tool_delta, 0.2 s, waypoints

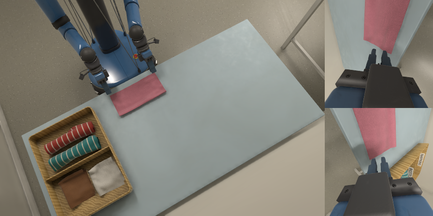R -355 1260 517, 31 75 -59, 34 -66 -66, 15. L -109 1258 641, 33 74 -58, -37 67 64, 19. Base. Camera 1318, -4 95 31, 100 4 0

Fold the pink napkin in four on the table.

R511504496503496509503 L486499491496498491503 B500500500
